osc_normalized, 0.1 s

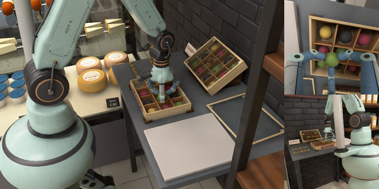R 373 69 45, 0 -1 -100, 34 94 -1, 35, tips 0 -25 132, 22 12 132, -23 12 132. Base. Camera 106 -757 732, 17 77 -61, 96 -27 -7

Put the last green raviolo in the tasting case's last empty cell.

[-0.053, 0.143, -0.001, 0.003, -0.002, 0.017, 0.71, 0.000, 0.000, 0.000, 0.000, 0.000, 0.000, 0.000, 0.000, 0.000, 0.000, 0.000, 0.000]
